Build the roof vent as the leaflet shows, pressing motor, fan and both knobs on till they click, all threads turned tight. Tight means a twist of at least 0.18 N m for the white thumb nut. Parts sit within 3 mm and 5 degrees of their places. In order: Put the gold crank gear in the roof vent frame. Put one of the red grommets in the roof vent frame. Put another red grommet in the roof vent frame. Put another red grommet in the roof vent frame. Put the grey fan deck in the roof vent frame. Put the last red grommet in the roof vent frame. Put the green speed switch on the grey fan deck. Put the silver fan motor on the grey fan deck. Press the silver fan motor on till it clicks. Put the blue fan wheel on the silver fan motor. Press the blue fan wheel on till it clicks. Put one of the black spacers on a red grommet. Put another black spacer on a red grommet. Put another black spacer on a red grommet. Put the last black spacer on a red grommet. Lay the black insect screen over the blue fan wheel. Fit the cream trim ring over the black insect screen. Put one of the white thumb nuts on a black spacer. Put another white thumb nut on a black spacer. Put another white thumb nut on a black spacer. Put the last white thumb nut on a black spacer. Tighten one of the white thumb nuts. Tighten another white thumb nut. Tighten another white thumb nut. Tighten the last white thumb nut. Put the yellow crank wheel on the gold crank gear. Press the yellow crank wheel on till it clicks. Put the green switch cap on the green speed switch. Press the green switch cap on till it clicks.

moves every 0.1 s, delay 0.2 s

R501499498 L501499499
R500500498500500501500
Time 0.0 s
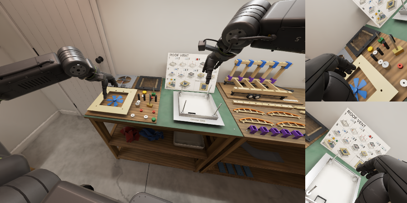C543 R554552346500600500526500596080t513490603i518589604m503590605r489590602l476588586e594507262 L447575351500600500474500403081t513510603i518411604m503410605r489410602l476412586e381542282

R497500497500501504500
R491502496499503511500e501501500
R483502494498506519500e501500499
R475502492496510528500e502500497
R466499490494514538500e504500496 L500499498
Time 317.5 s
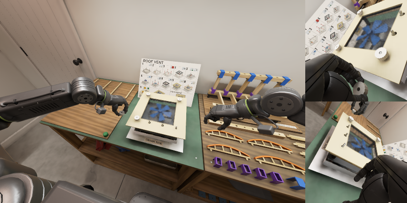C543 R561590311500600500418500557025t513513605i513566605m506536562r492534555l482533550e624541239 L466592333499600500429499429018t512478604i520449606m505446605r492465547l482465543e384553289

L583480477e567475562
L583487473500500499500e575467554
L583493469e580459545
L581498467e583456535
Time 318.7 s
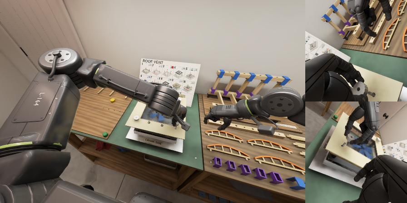C543 R560590311500600500418500557025t513513605i513566605m506536562r492534555l482533550e623541239 L525592316500600500429500429018t512478604i520449606m505446605r492464547l482465543e436534321

hold
hold
hold
hold
L498499499
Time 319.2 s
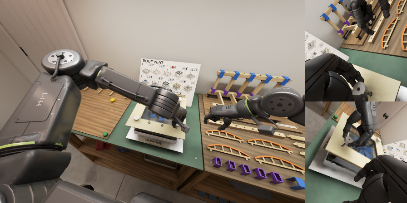C543 R560590311500600500418500557025t513513605i513566605m506536562r492534555l482533550e623541239 L525593316500600500429500429018t512478604i520449606m505446605r492464547l482465543e436535321

L497500499
hold
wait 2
Lt500490498m501504499
hold
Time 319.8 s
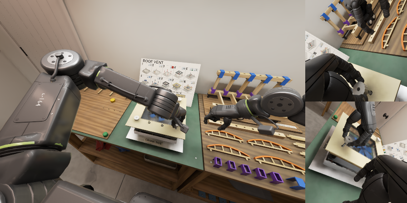C543 R560590311500600500418500557025t513513605i513566605m506536562r492534555l482533550e623541239 L524594316500600500429500429018t512478604i520449606m505446605r492464547l482465543e436535321

hold
L500499499
L501499497501500498500
L501500497502500497500
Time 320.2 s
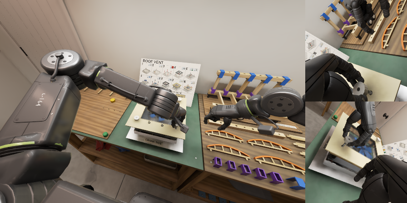C543 R560590311500600500418500557025t513513605i513566605m506536562r492534555l482533550e623541239 L524594316500600500429500429018t511478604i521449606m506446605r492464547l482465543e436535321

L501503497
L500506498
L499507498
L499508499t502490497
